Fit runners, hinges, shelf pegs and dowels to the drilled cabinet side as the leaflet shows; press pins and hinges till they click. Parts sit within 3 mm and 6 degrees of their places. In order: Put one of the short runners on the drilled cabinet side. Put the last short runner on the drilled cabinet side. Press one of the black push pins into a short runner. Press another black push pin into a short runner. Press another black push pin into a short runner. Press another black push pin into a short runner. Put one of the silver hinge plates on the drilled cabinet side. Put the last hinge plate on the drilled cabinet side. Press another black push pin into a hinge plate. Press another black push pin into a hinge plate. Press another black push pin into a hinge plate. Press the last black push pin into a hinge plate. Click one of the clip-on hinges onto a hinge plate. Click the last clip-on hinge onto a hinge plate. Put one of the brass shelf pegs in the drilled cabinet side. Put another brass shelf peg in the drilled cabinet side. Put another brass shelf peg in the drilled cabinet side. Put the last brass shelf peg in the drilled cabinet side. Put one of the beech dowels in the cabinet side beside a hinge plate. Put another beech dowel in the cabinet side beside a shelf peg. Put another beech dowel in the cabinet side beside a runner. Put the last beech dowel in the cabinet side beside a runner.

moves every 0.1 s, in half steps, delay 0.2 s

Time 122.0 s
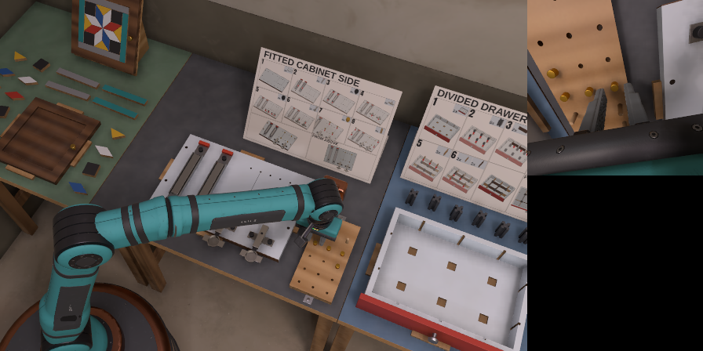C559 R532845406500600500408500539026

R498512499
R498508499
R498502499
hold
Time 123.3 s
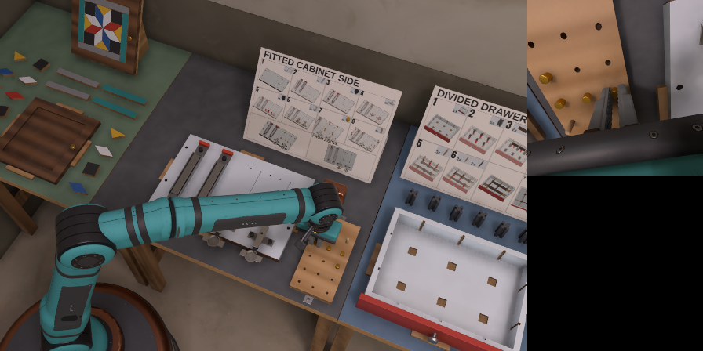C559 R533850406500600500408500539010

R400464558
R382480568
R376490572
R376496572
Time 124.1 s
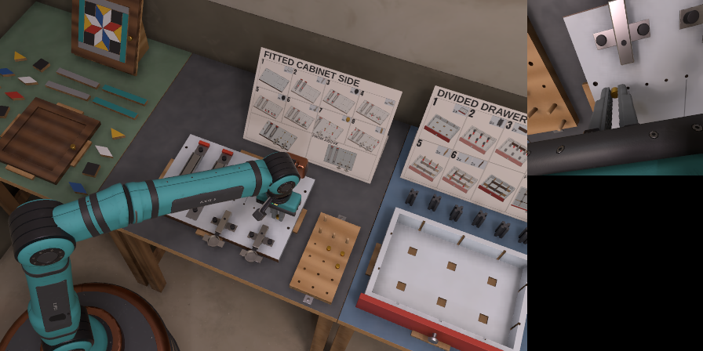C559 R504842423501600500408501539010

R411518550
R442528533
R470526515
R488518505
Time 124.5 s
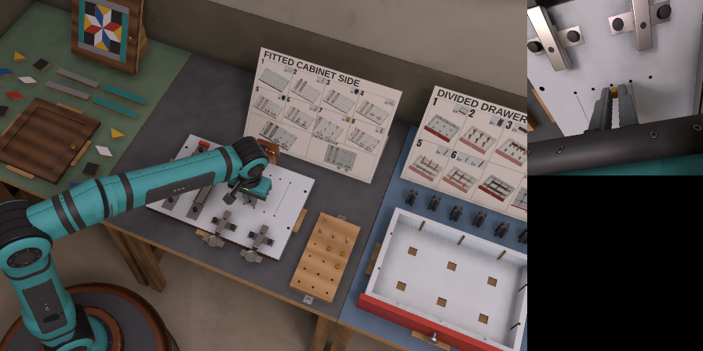C559 R485843434500600500408501539010

hold
hold
hold
R498500499
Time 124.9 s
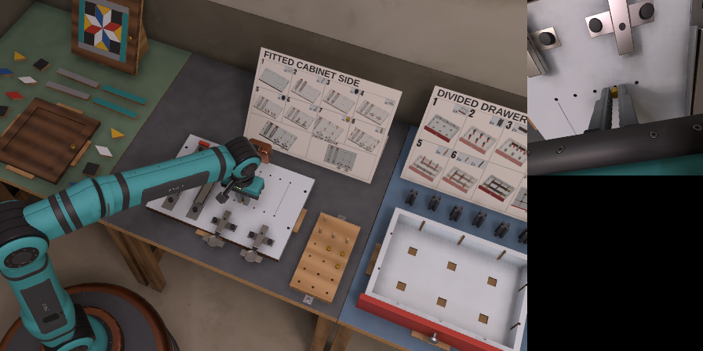C559 R482847437500600500408500539010

R500504500
R500508500
R498510499
R497512498
R497514498
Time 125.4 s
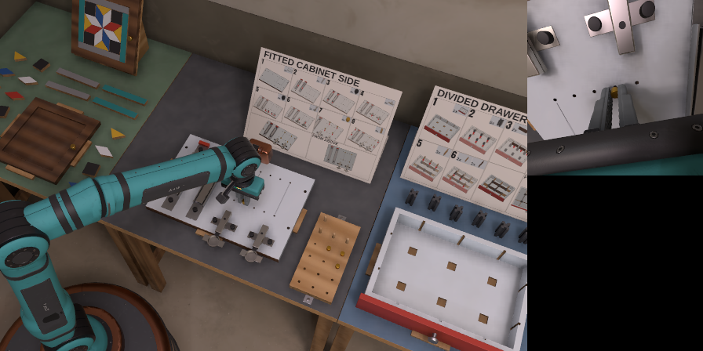C559 R482848437500600500408500539010

R498512499
hold
hold
R498500499500500500510
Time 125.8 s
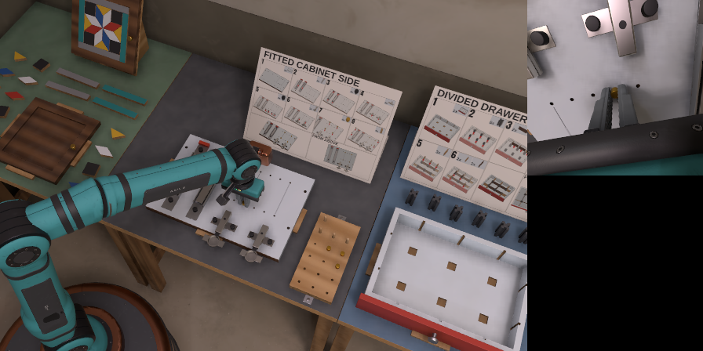C559 R482850437500600500408500539010

R498494499500500500509
R502474497
R509448492
R540438475
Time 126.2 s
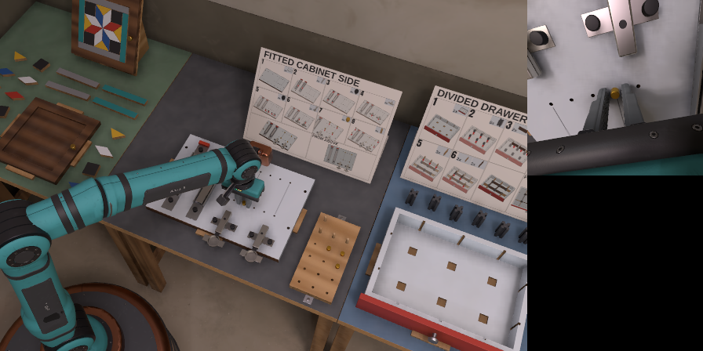C559 R482850437500600500408500539019

R572444456500500500505
R602464439
R615482432
R619494430
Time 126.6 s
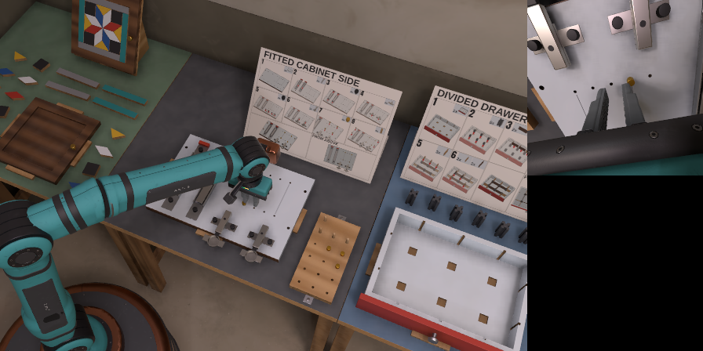C559 R490841433500600500408500539024

R619496430
R620498428
R620498428
R620498428
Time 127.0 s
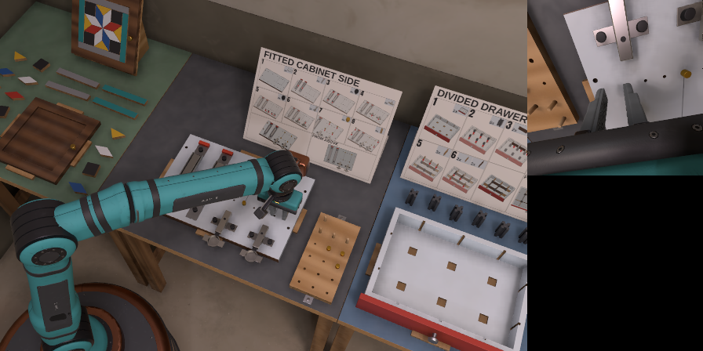C559 R510840421499600500408499539024

R617498429
R610504434
R596514442
R568522458
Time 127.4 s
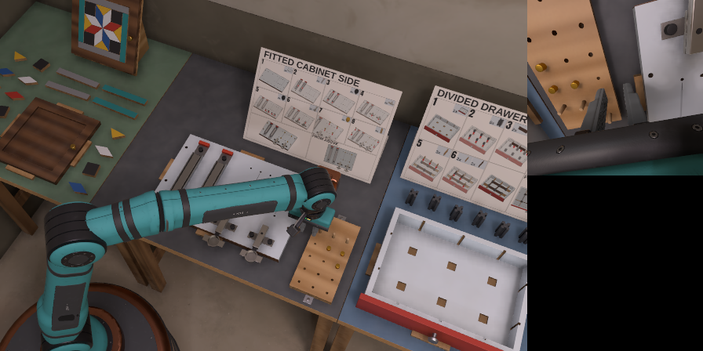C559 R530840409499600500408499539024

R541526473
R517520487
hold
R501502498
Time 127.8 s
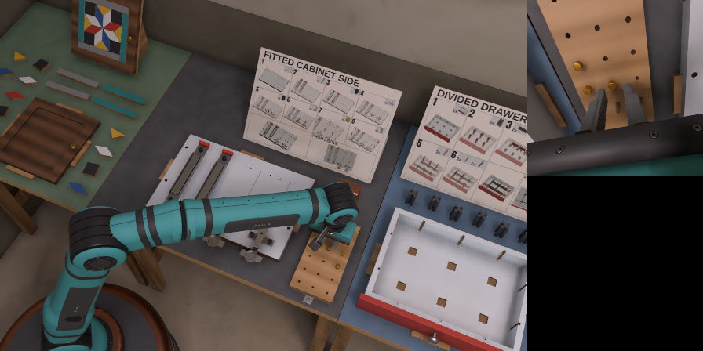C559 R541844402499600500408499539024

hold
hold
R498508499
R497516498
R497524498
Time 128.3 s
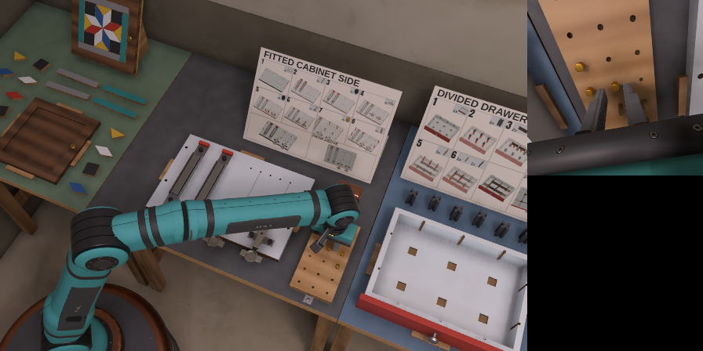C559 R542845402500600500408500539024

R497522498
R498514499
R499506497
hold
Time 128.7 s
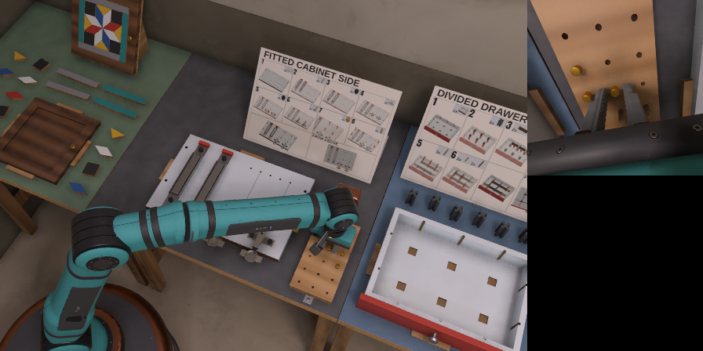C559 R542849402500600500408500539024

R498498499500500500476
hold
hold
hold
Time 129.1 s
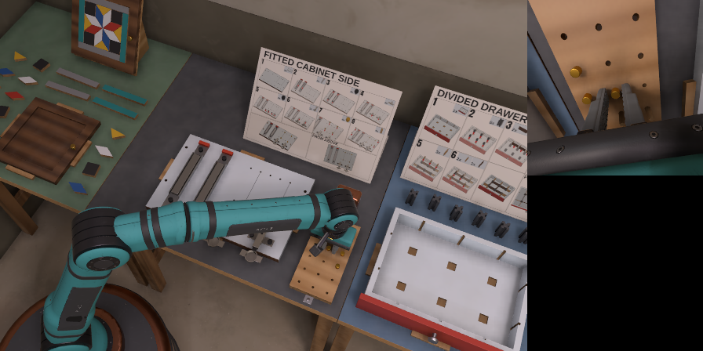C559 R542850402500600500408500539011

R497492498
R496472500
R493448505
R472432532
R448436562
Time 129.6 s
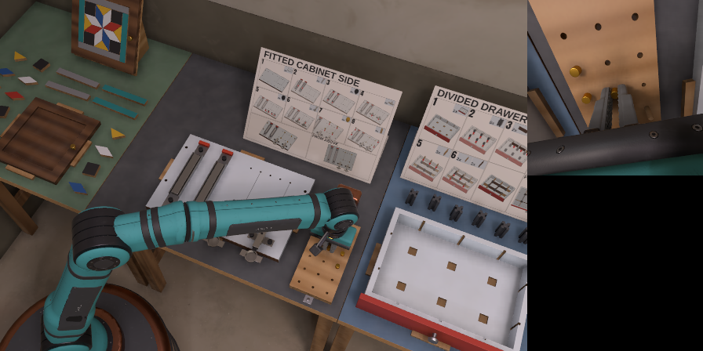C559 R542849402500600500408500539010

R425456591
R415474604
R412490609
R411496610
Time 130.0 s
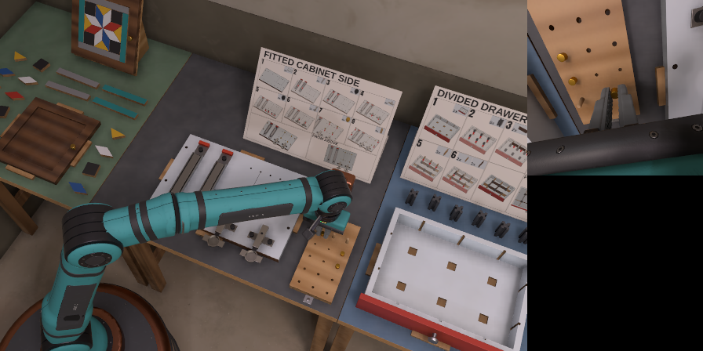C559 R535840410500600500408500539010

R408496611
R408496611
R408496611
R411498610
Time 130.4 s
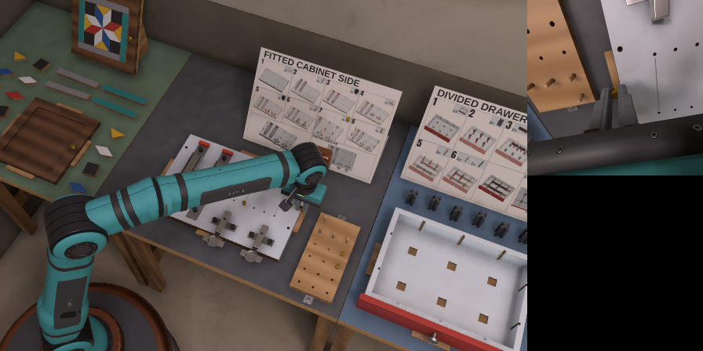C559 R521839429500600499408500539010

R411498610
R412502609
R418514598
R432530583
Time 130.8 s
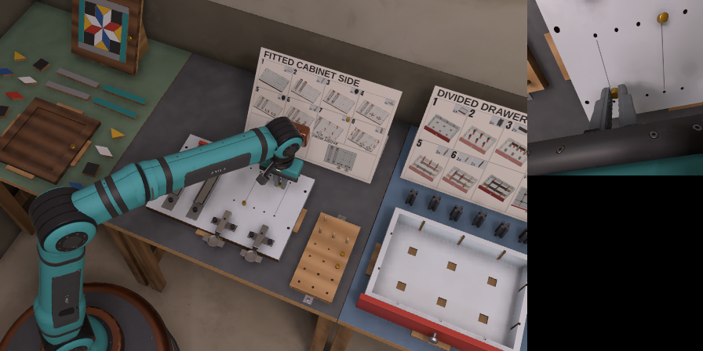C559 R506839448500600499408500539010

R455540555
R474542529
R491528508
hold
